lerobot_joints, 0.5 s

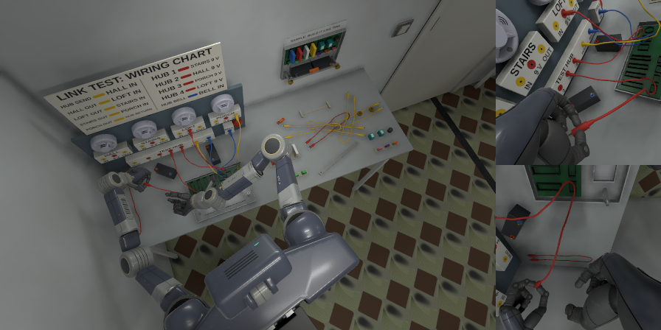R joints 19 91 -116 100 25 -29 -84, 528 92 232, 77 64 -1, -17 19 -97, 16, tips 15 25 124, 15 69 125, 6 44 74, -10 40 66, -21 39 60. L joints 14 72 -45 35 65 -80 -43, 660 149 180, -17 8 -98, -58 79 17, 1, tips 18 -34 107, 19 -55 108, 7 -45 63, -10 -43 56, -22 -42 51. Torso joints 691. Base. Camera 48 -6 1474, 30 -19 -93, -58 -81 -3
{"right_j1.pos": 18.7, "right_j2.pos": 91.4, "right_j3.pos": -115.7, "right_j4.pos": 100.4, "right_j5.pos": 25.1, "right_j6.pos": -28.7, "right_j7.pos": -83.8, "right_grip.pos": 17, "right_thumb_x.pos": 15.1, "right_thumb_y.pos": 25.1, "right_thumb_z.pos": 124.5, "right_index_x.pos": 15.1, "right_index_y.pos": 68.6, "right_index_z.pos": 125.1, "right_middle_x.pos": 6.2, "right_middle_y.pos": 43.9, "right_middle_z.pos": 74.1, "right_ring_x.pos": -9.7, "right_ring_y.pos": 40.3, "right_ring_z.pos": 65.9, "right_little_x.pos": -21.1, "right_little_y.pos": 38.7, "right_little_z.pos": 59.9, "left_j1.pos": 14.4, "left_j2.pos": 71.5, "left_j3.pos": -45.1, "left_j4.pos": 34.9, "left_j5.pos": 64.6, "left_j6.pos": -80.1, "left_j7.pos": -42.5, "left_grip.pos": 1, "left_thumb_x.pos": 18.4, "left_thumb_y.pos": -34.2, "left_thumb_z.pos": 106.7, "left_index_x.pos": 19.2, "left_index_y.pos": -54.7, "left_index_z.pos": 108.5, "left_middle_x.pos": 6.7, "left_middle_y.pos": -45.0, "left_middle_z.pos": 62.7, "left_ring_x.pos": -10.2, "left_ring_y.pos": -42.6, "left_ring_z.pos": 55.7, "left_little_x.pos": -22.1, "left_little_y.pos": -42.2, "left_little_z.pos": 50.8, "t1.pos": 690.6, "forward.pos": 0.0, "left.pos": 0.0, "turn_left.pos": 0.0}

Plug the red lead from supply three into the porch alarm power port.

{"right_j1.pos": 15.4, "right_j2.pos": 89.8, "right_j3.pos": -114.4, "right_j4.pos": 101.1, "right_j5.pos": 24.3, "right_j6.pos": -33.2, "right_j7.pos": -82.4, "right_grip.pos": 17, "right_thumb_x.pos": 15.1, "right_thumb_y.pos": 25.2, "right_thumb_z.pos": 124.4, "right_index_x.pos": 15.0, "right_index_y.pos": 69.1, "right_index_z.pos": 125.6, "right_middle_x.pos": 6.2, "right_middle_y.pos": 43.9, "right_middle_z.pos": 74.2, "right_ring_x.pos": -9.8, "right_ring_y.pos": 40.3, "right_ring_z.pos": 65.6, "right_little_x.pos": -20.8, "right_little_y.pos": 38.6, "right_little_z.pos": 60.0, "left_j1.pos": 18.8, "left_j2.pos": 68.1, "left_j3.pos": -48.3, "left_j4.pos": 45.9, "left_j5.pos": 65.3, "left_j6.pos": -81.9, "left_j7.pos": -34.6, "left_grip.pos": 0, "left_thumb_x.pos": 19.8, "left_thumb_y.pos": -47.3, "left_thumb_z.pos": 99.7, "left_index_x.pos": 21.5, "left_index_y.pos": -41.1, "left_index_z.pos": 98.7, "left_middle_x.pos": 6.7, "left_middle_y.pos": -45.0, "left_middle_z.pos": 62.7, "left_ring_x.pos": -10.6, "left_ring_y.pos": -42.1, "left_ring_z.pos": 56.3, "left_little_x.pos": -21.8, "left_little_y.pos": -42.2, "left_little_z.pos": 50.6, "t1.pos": 689.6, "forward.pos": 0.2, "left.pos": 0.0, "turn_left.pos": 0.0}
